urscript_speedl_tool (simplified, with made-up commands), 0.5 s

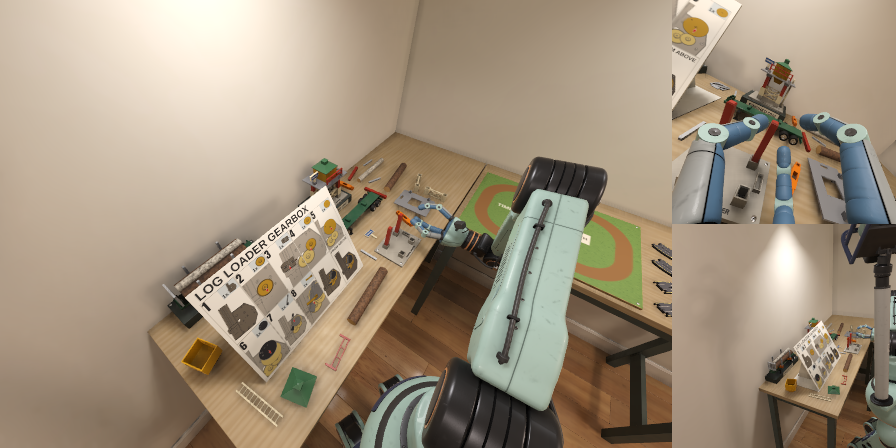R 265 592 564, -82 -4 57, 56 5 82, 42, tips 0 -29 147, 25 14 147, -25 14 147. Base. Camera 719, 0 74 67, 100 0 0

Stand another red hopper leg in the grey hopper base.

speedl(in_tool([0.000, 0.000, 0.000, 0.00, 0.00, 0.00]), a=5)
rq_move(179)
set_thumb([0.000, 0.000, 0.000])
set_index([0.000, 0.000, 0.000])
set_middle([0.000, 0.000, 0.000])
set_base([0.022, -0.032, 0.000])
